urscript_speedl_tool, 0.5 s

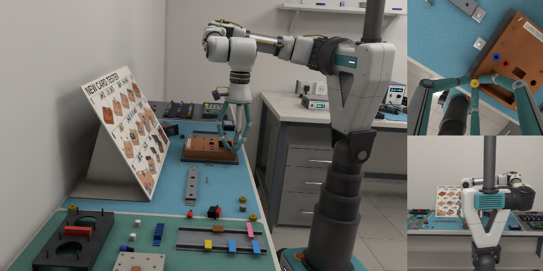R 112 349 977, -1 100 0, -5 0 100, 15, tips 0 -15 200, 12 6 200, -11 7 200. Base. Camera 398, 2 31 95, 100 -6 0

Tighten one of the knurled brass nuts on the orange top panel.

speedl(in_tool([0.000, 0.000, 0.001, 0.00, 0.00, 0.38]), a=5)
rq_move(199)
set_thumb([0.000, 0.052, -0.024])
set_index([-0.061, -0.036, -0.037])
set_middle([0.062, -0.035, -0.037])
set_base([0.000, 0.000, 0.000])
